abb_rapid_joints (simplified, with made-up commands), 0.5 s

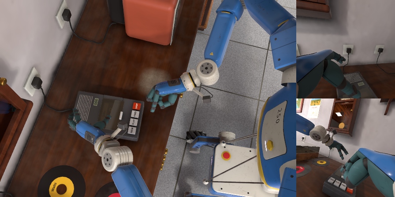R joints 42 67 -68 137 -13 -49 116, 498 -57 165, 39 57 -72, 87 2 49, 0, tips 22 44 80, 18 47 124, 6 44 74. L joints 68 48 -76 87 -140 20 -80, 704 0 167, 13 -73 -67, -99 -4 -15, 96, tips 15 13 123, 21 -104 125, 4 -107 125. Torso joints 545. Base. Camera 465 313 1253, 5 -35 -94, -99 -16 1
T_ROB_R: MoveAbsJ [42.3,66.9,-67.9,137.2,-13.2,-49.0,116.1], v10, fine, tool0;
T_ROB_R: g_MoveTo 0.0;
T_ROB_R: Set_thumb [21.6,44.0,80.5];
T_ROB_R: Set_index [17.6,47.5,124.5];
T_ROB_R: Set_middle [5.7,43.8,74.3];
T_ROB_L: MoveAbsJ [68.4,47.6,-75.6,87.0,-139.6,19.6,-79.6], v10, fine, tool0;
T_ROB_L: g_MoveTo 96.0;
T_ROB_L: Set_thumb [14.9,12.6,122.7];
T_ROB_L: Set_index [21.1,-104.3,124.7];
T_ROB_L: Set_middle [3.7,-107.0,124.8];
Set_torso [545.4];
Set_base [0.0,0.0,0.0];

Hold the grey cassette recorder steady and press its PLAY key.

Stop;
